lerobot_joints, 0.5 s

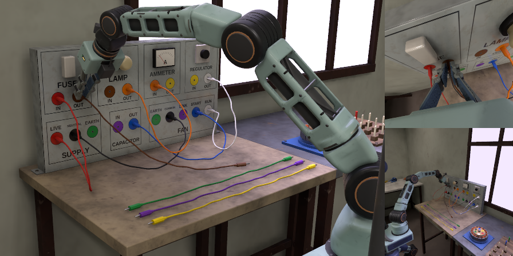R joints -36 38 -29 59 4 43 19, 777 213 222, 70 -1 -71, -2 -100 0, 10. Torso joints 220. Base. Camera -421 832 504, 74 -62 -28, -64 -77 2
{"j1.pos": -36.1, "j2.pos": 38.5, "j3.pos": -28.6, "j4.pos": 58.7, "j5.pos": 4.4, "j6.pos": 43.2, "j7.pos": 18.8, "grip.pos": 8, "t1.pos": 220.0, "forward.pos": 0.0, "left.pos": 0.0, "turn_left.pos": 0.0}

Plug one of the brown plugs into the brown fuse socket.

{"j1.pos": -34.5, "j2.pos": 40.8, "j3.pos": -27.9, "j4.pos": 55.3, "j5.pos": 5.1, "j6.pos": 43.4, "j7.pos": 18.4, "grip.pos": 0, "t1.pos": 220.0, "forward.pos": 0.1, "left.pos": 0.0, "turn_left.pos": 0.0}
